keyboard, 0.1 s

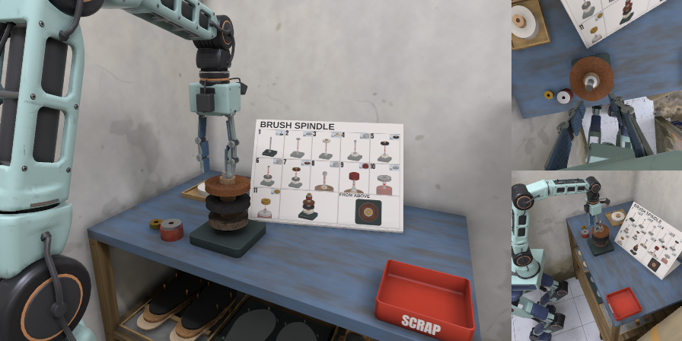R -86 234 741, 0 100 0, 91 -1 -40, 55. Base. Camera 443, 0 31 95, 100 0 0

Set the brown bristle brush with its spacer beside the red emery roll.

> d1 f2 w3
